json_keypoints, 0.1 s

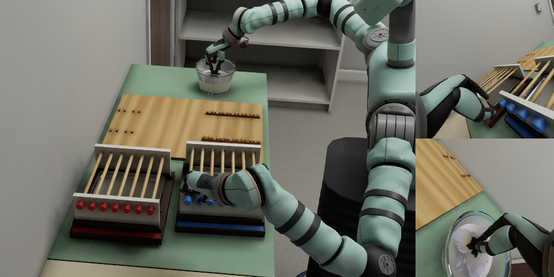R 605 -311 70, -2 1 -100, 98 18 -2, 0, tips 13 31 105, 14 44 106, 5 37 55. L 471 432 133, 28 -38 -88, -94 8 -33, 11, tips 12 -23 104, 13 -57 106, 5 -36 62. Base. Camera 241 1346 890, 18 -82 -54, -97 -25 4
{"right": {"points": [607.6, -312.4, 190.4, 595.5, -313.1, 70.6, 615.1, -309.6, 70.2], "thumb": [12.9, 30.9, 104.7], "index": [13.8, 44.1, 105.8], "middle": [5.4, 36.7, 55.0]}, "left": {"points": [437.2, 476.9, 238.9, 456.3, 433.0, 127.7, 485.7, 430.6, 138.2], "thumb": [12.3, -22.7, 104.5], "index": [12.9, -56.7, 105.6], "middle": [5.3, -36.3, 62.3]}, "base": [0.0, 0.0, 0.000]}

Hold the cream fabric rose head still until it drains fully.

{"right": {"points": [607.8, -312.2, 199.8, 595.6, -312.9, 80.0, 615.3, -309.4, 79.7], "thumb": [15.1, 39.1, 102.3], "index": [14.7, 38.1, 104.2], "middle": [5.4, 36.7, 54.9]}, "left": {"points": [437.2, 477.0, 238.8, 456.3, 433.0, 127.7, 485.8, 430.6, 138.2], "thumb": [12.4, -22.8, 104.5], "index": [12.8, -56.9, 105.5], "middle": [5.1, -36.5, 61.9]}}
